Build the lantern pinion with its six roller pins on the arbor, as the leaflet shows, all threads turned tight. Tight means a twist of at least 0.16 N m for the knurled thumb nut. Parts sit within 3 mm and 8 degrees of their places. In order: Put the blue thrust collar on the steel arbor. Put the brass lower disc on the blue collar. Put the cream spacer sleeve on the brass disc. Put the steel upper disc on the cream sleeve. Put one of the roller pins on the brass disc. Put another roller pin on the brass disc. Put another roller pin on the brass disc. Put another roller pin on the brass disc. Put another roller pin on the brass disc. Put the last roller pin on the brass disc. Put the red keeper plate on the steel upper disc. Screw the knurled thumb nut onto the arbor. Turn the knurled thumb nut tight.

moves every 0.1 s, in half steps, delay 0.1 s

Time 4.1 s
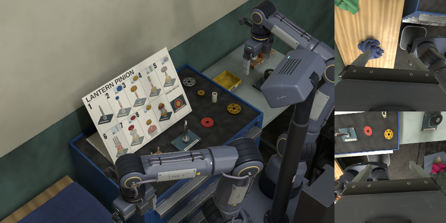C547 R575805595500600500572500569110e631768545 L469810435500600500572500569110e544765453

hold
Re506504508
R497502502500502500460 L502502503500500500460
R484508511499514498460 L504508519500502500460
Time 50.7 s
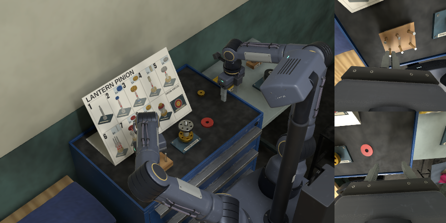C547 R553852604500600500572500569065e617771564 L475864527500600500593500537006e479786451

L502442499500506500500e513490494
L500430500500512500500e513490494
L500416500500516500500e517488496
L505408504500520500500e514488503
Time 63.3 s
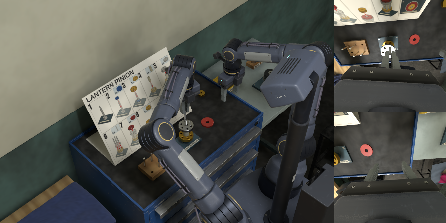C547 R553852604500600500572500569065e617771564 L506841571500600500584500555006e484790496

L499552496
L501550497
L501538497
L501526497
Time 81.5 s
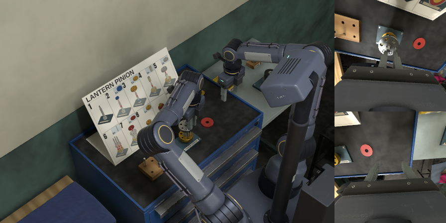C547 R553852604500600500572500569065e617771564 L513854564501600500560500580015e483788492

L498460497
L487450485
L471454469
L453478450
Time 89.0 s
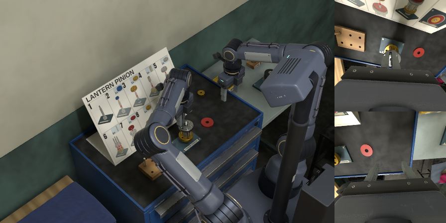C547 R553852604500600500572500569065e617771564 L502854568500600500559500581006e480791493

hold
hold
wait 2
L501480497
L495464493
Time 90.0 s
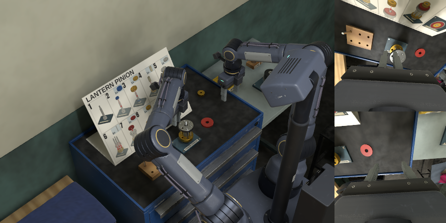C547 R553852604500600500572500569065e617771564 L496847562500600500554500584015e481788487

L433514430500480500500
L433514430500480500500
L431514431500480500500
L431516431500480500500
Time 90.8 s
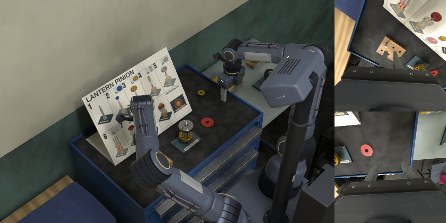C547 R553852604500600500572500569065e617771564 L469855535500600500528499596015e481783459

L493522490498494501500
L498508497
L502500499500498500500
L502498499
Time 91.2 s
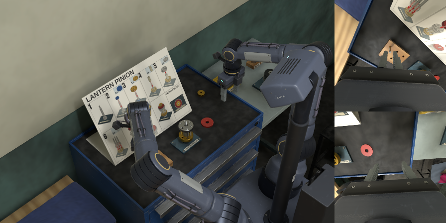C547 R553852604500600500572500569065e617771564 L467859533500600500524500597015e480783458

hold
L502500499
L502510499
L502520499
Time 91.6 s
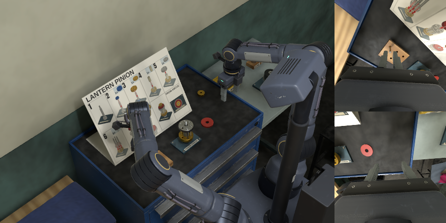C547 R553852604500600500572500569065e617771564 L467859533500600500524500597015e480783458

L502526499
L502524499
hold
L501504497
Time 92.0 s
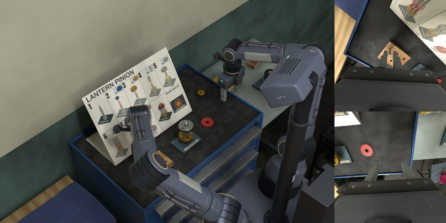C547 R553852604500600500572500569065e617771564 L467864533500600500524500597015e479784459

hold
L502498499500500500485
L502498499
hold
hold
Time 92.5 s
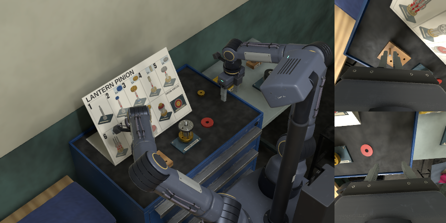C547 R553852604500600500572500569065e617771564 L467864533500600500524500597015e479785459

hold
hold
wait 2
L502480499
L502460499
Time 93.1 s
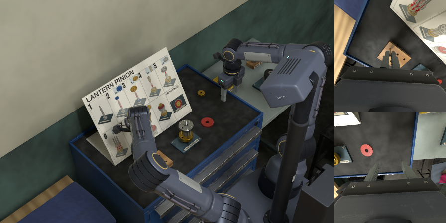C547 R553852604500600500572500569065e617771564 L467864533500600500524500597006e479785459

L502438499500496500500
L503428501500490500500e515488494
L514418510500484500500e514488503
L529416521500480500500e515488514
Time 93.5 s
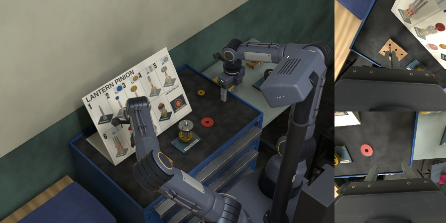C547 R553852604500600500572500569065e617771564 L468851534500600500519500598006e482782458

L552436537500480500500e509492530
L569460552500482500500
L578474561500482500500
L579476562500482500500
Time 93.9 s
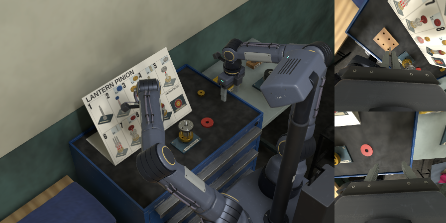C547 R553852604500600500572500569065e617771564 L479839543500600500505500600006e484780463

L581478561500482500500
L582478563500482500500e506506569
L578482558500482500500e509508569
L571488553502484499500e512508564
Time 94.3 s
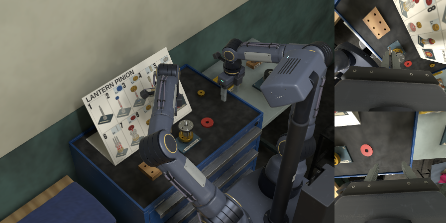C547 R553852604500600500572500569065e617771564 L495835556500600499492501600006e486781476

L549510537502490499500e509508542
L527526518501494502500e501508523
L509522503
L502508499
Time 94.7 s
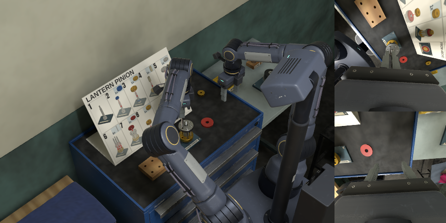C547 R553852604500600500572500569065e617771564 L504838563500600499485501599006e487782486

L499500498502500499500
hold
hold
L501502497
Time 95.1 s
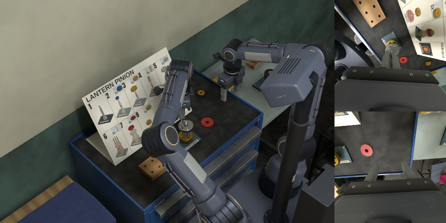C547 R553852604500600500572500569065e617771564 L504838563500600500485500599006e487782486

L498508497
L498512497
L501510497
L501506497
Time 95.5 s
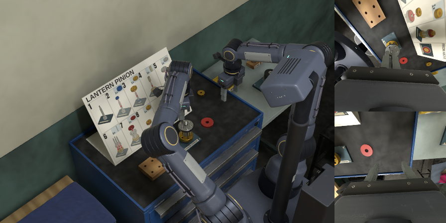C547 R553852604500600500572500569065e617771564 L503840563500600500485500599006e487783486

hold
hold
hold
L502518499
L502538499
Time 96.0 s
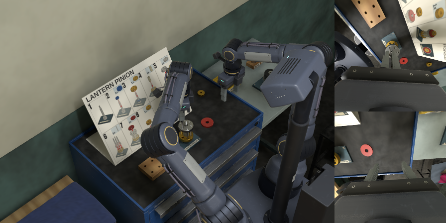C547 R553852604500600500572500569065e617771564 L503841563500600500485500599006e486783486

L501550497
L501550497
L502540496
L502524496
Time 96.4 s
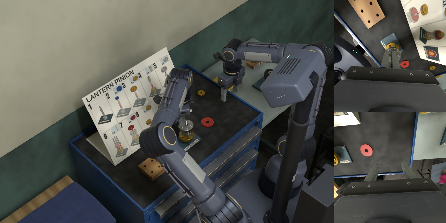C547 R553852604500600500572500569065e617771564 L503850563500600500485500599006e485784487

L501510497
hold
hold
hold
L502500499500500500510
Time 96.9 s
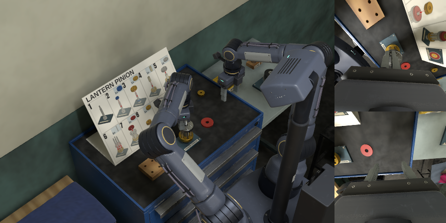C547 R553852604500600500572500569065e617771564 L503854562500600500485500599006e485785487

L502500499500500500509
hold
L501498497
hold
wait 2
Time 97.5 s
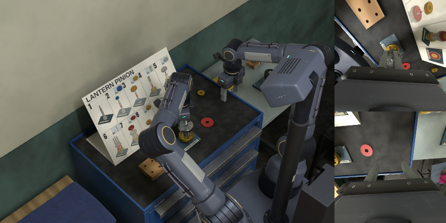C547 R553852604500600500572500569065e617771564 L503854563500600500485500599015e485785487

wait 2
L501478497
L496456491500504500500e500496490
L483450468500516500500
L463460443500528500500
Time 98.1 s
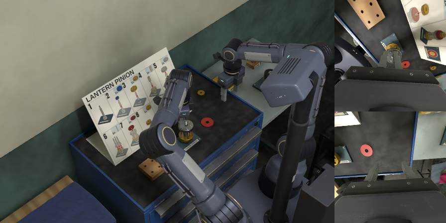C547 R553852604500600500572500569065e617771564 L503848562500600500487500599015e485784486

L452474426500536500500
R498500497 L449480421500540500500
R489506491 L450486420500542500500
R474514484 L451486422500540500500e508490424
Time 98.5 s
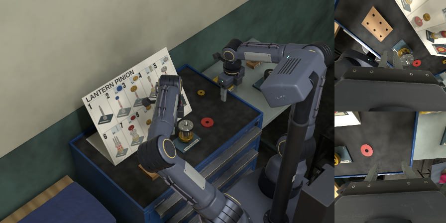C547 R553853604500600500572500569065e617771564 L493843547500600500513500599015e485780471

R459526475 L451486422498540501500
R447534469 L449486421498540501500
R438538463 L449486421500540500500
R436540464e449516535 L451486422500540500500
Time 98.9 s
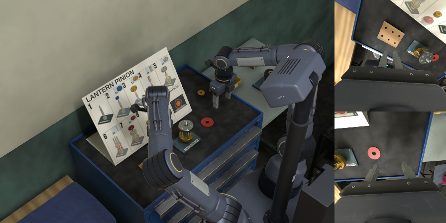C547 R544858599500600500572500569065e612772568 L483840531500600500541500591015e489777455

R440544466500502500500e449518535 L452488423498542501500
R452546472 L458496432498540501500
R469542480 L469512448500536500500
R485534489 L482524466500530500500
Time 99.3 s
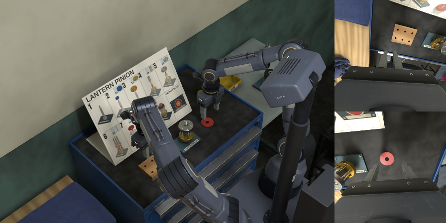C547 R532868593501600500573500569065e602775574 L473839517500600500564500576015e500773444

R497520495 L493520486498518501500
hold
L502498499
L502498499500500500500
